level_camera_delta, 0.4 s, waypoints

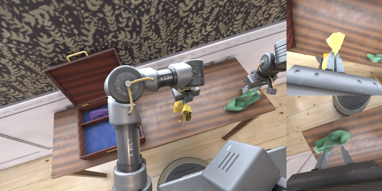R 430 732 404, 0 100 0, -98 0 -20, 40. L 99 707 352, 0 100 0, 97 0 23, 3. Base. Camera 883, -13 86 49, 99 15 0

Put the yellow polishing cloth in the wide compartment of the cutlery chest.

R500500500 L360452469500498500499
